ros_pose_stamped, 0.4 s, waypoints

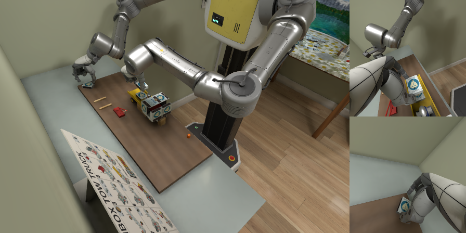R 647 -385 913, 1 0 -100, 69 -72 1, 37, tips 13 14 134, 16 87 135, 7 47 80, -11 44 71. L 503 -117 994, -26 -3 -97, -5 100 -1, 29, tips 13 -18 134, 16 -79 136, 7 -49 67, -12 -47 60. Base. Camera 879 525 1535, -49 -51 -70, -77 64 7
right_pose: {position: {x: 0.6471, y: -0.3850, z: 0.9127}, orientation: {x: 0.929, y: 0.371, z: 0.006, w: 0.004}}
right_gripper: {position: 0.0369}
right_thumb: {thumb_x: 0.0126, thumb_y: 0.0141, thumb_z: 0.1340}
right_index: {index_x: 0.0158, index_y: 0.0872, index_z: 0.1353}
right_middle: {middle_x: 0.0071, middle_y: 0.0473, middle_z: 0.0804}
right_ring: {ring_x: -0.0107, ring_y: 0.0438, ring_z: 0.0713}
left_pose: {position: {x: 0.5027, y: -0.1171, z: 0.9936}, orientation: {x: 0.022, y: -0.991, z: 0.010, w: 0.131}}
left_gripper: {position: 0.0292}
left_thumb: {thumb_x: 0.0133, thumb_y: -0.0182, thumb_z: 0.1340}
left_index: {index_x: 0.0159, index_y: -0.0785, index_z: 0.1355}
left_middle: {middle_x: 0.0071, middle_y: -0.0486, middle_z: 0.0675}
left_ring: {ring_x: -0.0116, ring_y: -0.0471, ring_z: 0.0599}
base: {forward: 0.0000, left: 0.0000, turn_left: 0.000}

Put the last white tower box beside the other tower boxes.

right_pose: {position: {x: 0.6470, y: -0.3861, z: 0.9103}, orientation: {x: 0.931, y: 0.365, z: 0.004, w: 0.010}}
right_gripper: {position: 0.0373}
right_thumb: {thumb_x: 0.0121, thumb_y: 0.0141, thumb_z: 0.1340}
right_index: {index_x: 0.0158, index_y: 0.0870, index_z: 0.1353}
right_ring: {ring_x: -0.0107, ring_y: 0.0438, ring_z: 0.0714}
left_pose: {position: {x: 0.5024, y: -0.1173, z: 0.9939}, orientation: {x: 0.022, y: -0.991, z: 0.010, w: 0.131}}
left_gripper: {position: 0.0138}
left_thumb: {thumb_x: 0.0142, thumb_y: -0.0364, thumb_z: 0.1310}
left_index: {index_x: 0.0176, index_y: -0.0621, index_z: 0.1321}
left_middle: {middle_x: 0.0071, middle_y: -0.0486, middle_z: 0.0674}
left_ring: {ring_x: -0.0116, ring_y: -0.0472, ring_z: 0.0599}
